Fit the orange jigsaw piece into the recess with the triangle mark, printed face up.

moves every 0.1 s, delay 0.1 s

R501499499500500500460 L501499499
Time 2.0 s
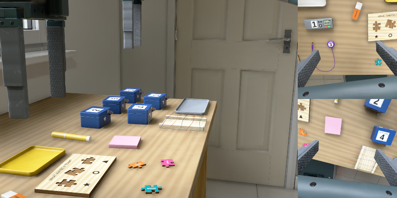C512 R489514488500600500512500599128e563458529 L459530376500600500512500599128e510474308

R502499492500498500460
R503500481500495500460
R504503465500490500484
R506507452500486500500
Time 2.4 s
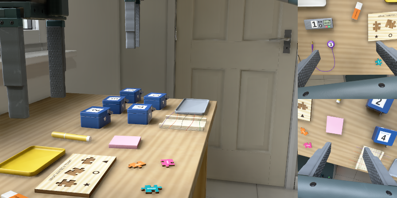C512 R489515483500600500508500600072e561458528 L459530376500600500512500599128e510474308

R507514441500483500500
R508521436500481500500e473506476
R508528435500480500500e472508474
R508534436500479500500e471512473
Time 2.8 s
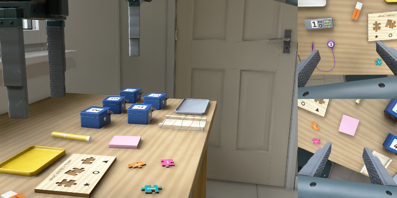C512 R491520465500600500489500599072e554459522 L459530376500600500512500599128e510474308

R507541439500479500500e471518473
R507547444499479500500e471521472
R506552449499479500500
R506557455499479500500
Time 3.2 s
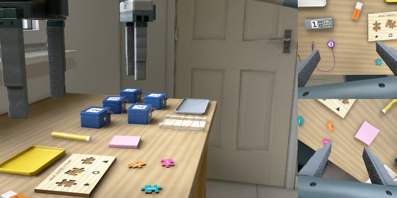C512 R492534447500600500467500594072e546465513 L459530376500600500512500599128e510474308

R505559462499479500500
R505559469499481500500
R504552477499483501500
R503543484500487501500
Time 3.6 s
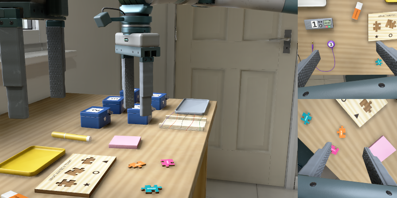C512 R493552437501600500448500585072e539475507 L459530376500600500512500599128e510474308

R502530491500491501500
R502517495
hold
hold
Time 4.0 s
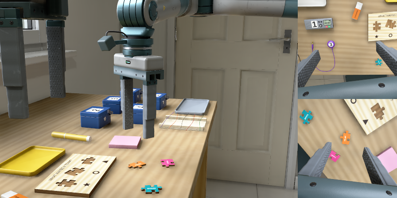C512 R494560435500600500441500581072e538479506 L459530376500600500512500599128e510474308

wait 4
R501498500
hold
hold
R502498500
hold
hold
hold
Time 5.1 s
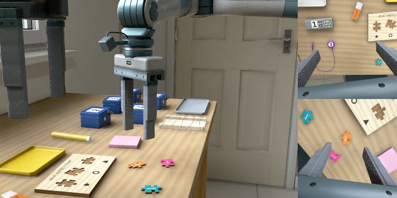C512 R494560435500600500441500581072e538479506 L459530376500600500512500599128e510474308

R500509497500499500470
R499520494
R499532493e493519490
R499538493500500500500e493522489
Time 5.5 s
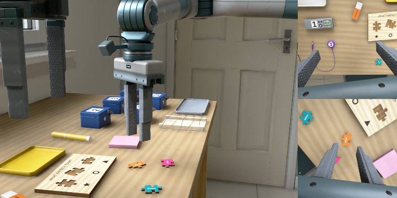C512 R493565433500600500441500580042e537482505 L459530376500600500512500599128e510474308

R500538495e494521490
R501535496
R500523498
hold
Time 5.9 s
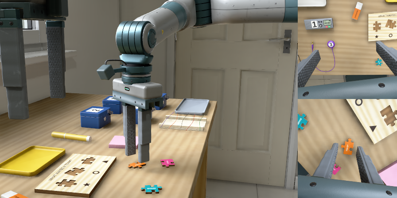C512 R493576432500600500441500581042e536488503 L459530376500600500512500599128e510474308

hold
hold
hold
R501500500
R501501500
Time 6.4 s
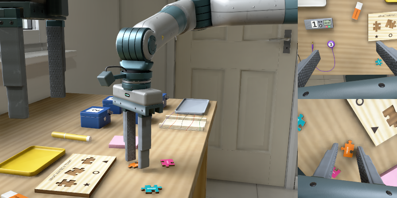C512 R493577432500600500441500581042e536488503 L459530376500600500512500599128e510474308

R502503500
R502504500
R502504500
R501504500
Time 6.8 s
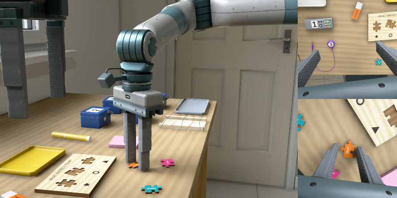C512 R493578432500600500441500581042e536489503 L459530376500600500512500599128e510474308

R501505500
R501505500
R501499500
hold
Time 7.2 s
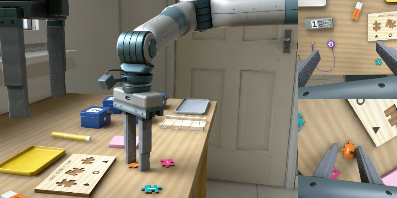C512 R493579432500600500441500581042e536490503 L459530376500600500512500599128e510474308

hold
hold
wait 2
R501498500
hold
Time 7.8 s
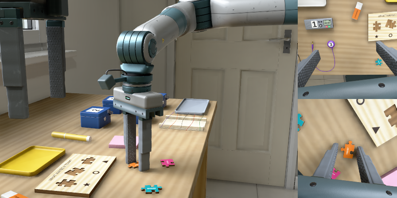C512 R493579432500600500441500581042e536490503 L459530376500600500512500599128e510474308

R501497500
hold
hold
hold
hold
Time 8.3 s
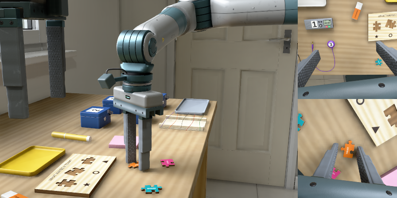C512 R493578432500600500441500581042e536489503 L459530376500600500512500599128e510474308

R501499500500500500481
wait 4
R501499499500500500491
hold
hold
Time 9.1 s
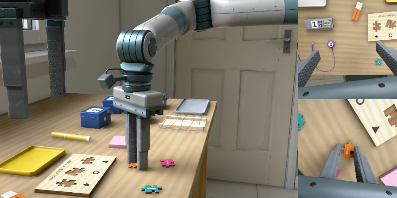C512 R493578432500600500441500581029e536489503 L459530376500600500512500599128e510474308

hold
R501496500
R500493500500502500500
R499488500500507500500
R497485501500514500500
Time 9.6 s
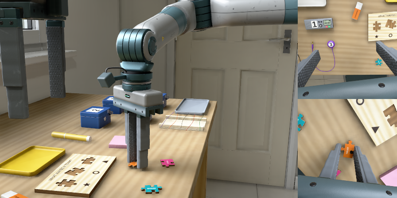C512 R493577432500600500442500582029e536489503 L459530376500600500512500599128e510474308

R493483501500522500500
R490482502500530500500
R487483502500537500500
R484485502500542500500
